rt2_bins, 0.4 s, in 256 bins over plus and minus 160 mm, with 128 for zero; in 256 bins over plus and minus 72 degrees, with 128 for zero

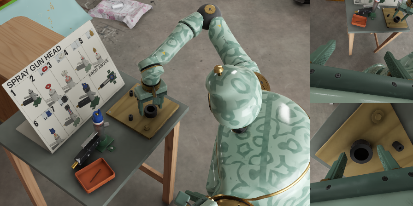R 467 -236 43, 0 0 -100, 75 67 0, 68. L 276 272 317, 61 -45 -65, -59 -80 -1, 110. Base. Camera 213 651 1125, 17 -64 -75, -96 -27 1

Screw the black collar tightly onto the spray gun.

0 128 128 118 128 128 128 97 128 128 128 128 128 128 0 128 128 128
